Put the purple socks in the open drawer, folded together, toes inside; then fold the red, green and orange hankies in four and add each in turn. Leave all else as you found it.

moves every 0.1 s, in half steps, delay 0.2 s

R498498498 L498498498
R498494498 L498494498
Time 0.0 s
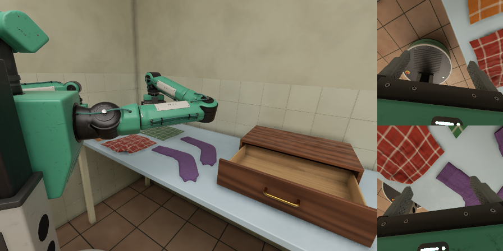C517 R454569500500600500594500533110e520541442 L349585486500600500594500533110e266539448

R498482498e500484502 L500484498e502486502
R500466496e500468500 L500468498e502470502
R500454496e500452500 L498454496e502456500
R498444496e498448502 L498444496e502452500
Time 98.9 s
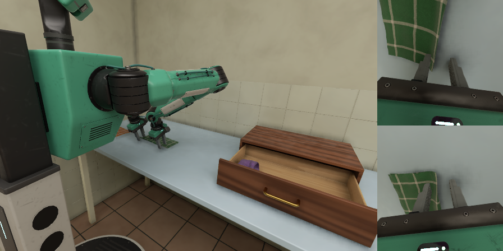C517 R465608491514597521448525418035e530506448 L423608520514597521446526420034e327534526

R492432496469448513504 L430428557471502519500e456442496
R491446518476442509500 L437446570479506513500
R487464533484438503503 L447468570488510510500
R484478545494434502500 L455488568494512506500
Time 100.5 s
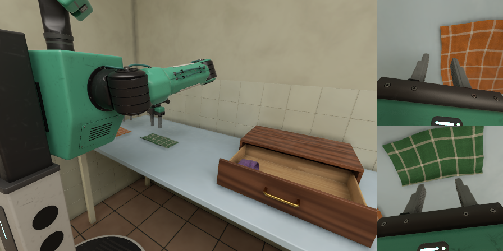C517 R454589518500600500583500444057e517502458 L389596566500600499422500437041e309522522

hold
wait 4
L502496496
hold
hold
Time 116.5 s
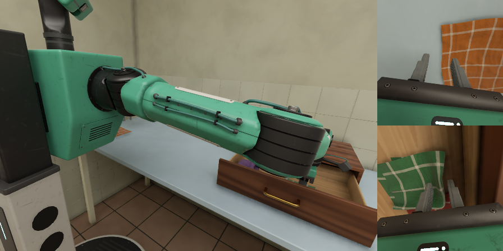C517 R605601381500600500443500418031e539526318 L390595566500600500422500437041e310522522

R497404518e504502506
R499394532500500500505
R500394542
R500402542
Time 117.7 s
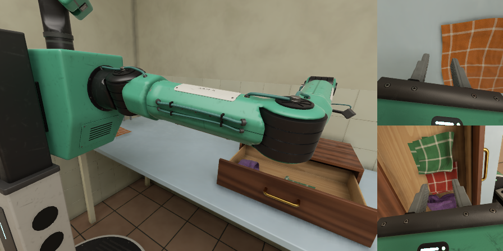C517 R605565393499600500442500418045e544523325 L390595566500600500422500437041e310522522

hold
hold
R496496498
R494496500
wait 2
R494498500
R482498509e502508504
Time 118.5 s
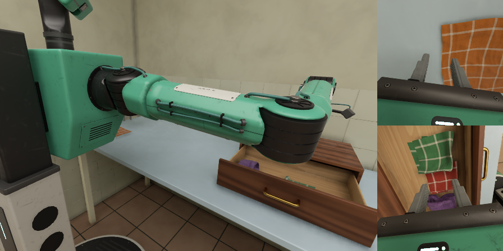C517 R605565393499600500442500418045e544523324 L390595566500600500422500437041e310522522

R463500523500502498500
R438502544500504498500
R414504559500504500500
R399506570500504500500
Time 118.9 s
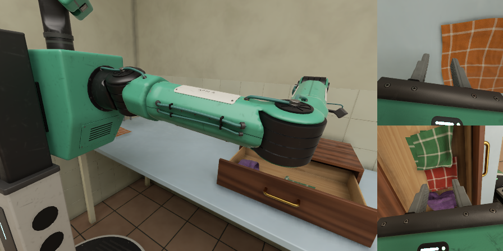C517 R598565398500600500441500419045e543524324 L390595566500600500422500437041e310522522

R391506576500504500500
R389508578500504502500e517490527
R389508578502504502500e522488539
R389506578502506502500e526482547
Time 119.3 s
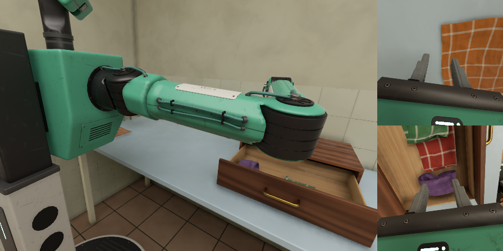C517 R577567414501600499439500421045e545522327 L390595566500600500422500437041e310522522

R387506578e530476557
R389506578500504500500
R389508578500504500500
R389508578500506502500
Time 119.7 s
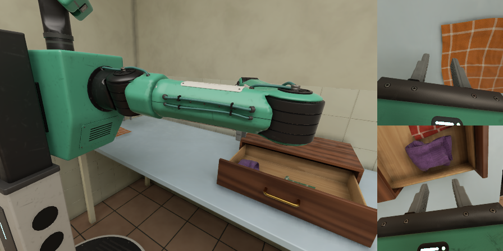C517 R552569433501600500436500423045e551518338 L390595566500600500422500437041e310522522

R389510576e530466599
R391510576502504500500e526464611
R391512576502504500500e519460621
R391516576500506500500e513468633
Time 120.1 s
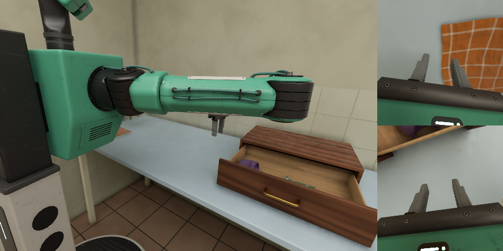C517 R529572449501600500433500425045e557511358 L390595566500600500422500437041e310522522

R391516578e504474640
R391520578500504502500e494480644
R393522576502504502497e482484643
R393522574502506500500
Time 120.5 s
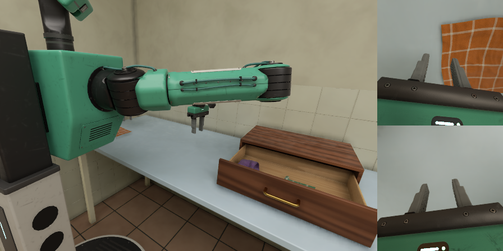C517 R510575464501600499431500427045e558505387 L390595566500600500422500437041e310522522

R393522576
R393522578502504500500
R393524576502504502500e443504632
R395524574500504502500
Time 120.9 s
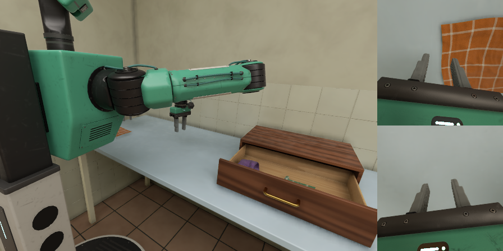C517 R488581480501600500429500430042e551504416 L389595566500600500422500437041e310522522

R395522576500504500500
R395522576502506500500
R395522576
R395522576502504500500e406518596
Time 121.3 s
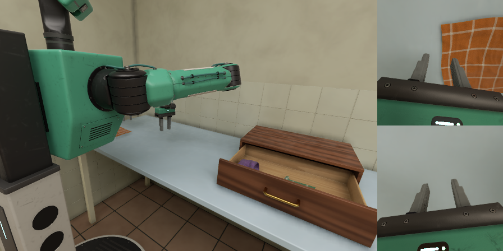C517 R465586496501600499426500432042e536507442 L389596566500600500422500437041e310522522

R395522576502504500500
R397522576502506500500
R399522576502504500497
R403520572502504500500
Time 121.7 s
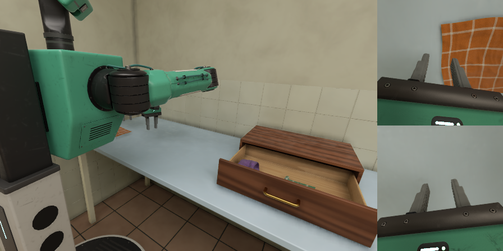C517 R443591513501600499424500435042e515511460 L389596566500600500422500437041e310522522

R411518566502504500500
R434514551
R457508534
R481502517
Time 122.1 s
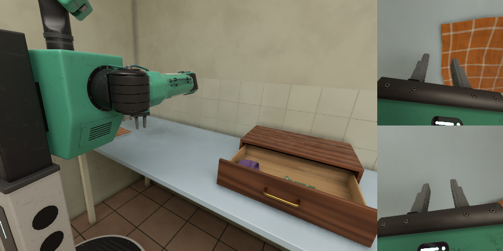C517 R424595526501600499423500437039e495517471 L389596566500600500422500437041e310522522

hold
hold
hold
hold
